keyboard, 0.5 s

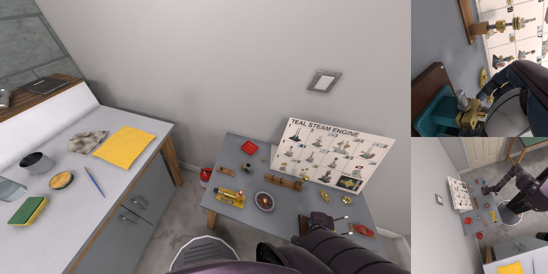R 448 637 94, 57 80 -17, 30 -2 95, 25, tips 11 13 104, 12 65 105, 6 37 56, -9 35 49, -18 34 44. Base. Camera 710, 0 75 67, 100 0 0

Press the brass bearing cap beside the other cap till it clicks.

> r13 k2 e1 l6 x1 thumb 1 1 0 middle 0 1 3 ring 0 -1 5 little 0 0 4
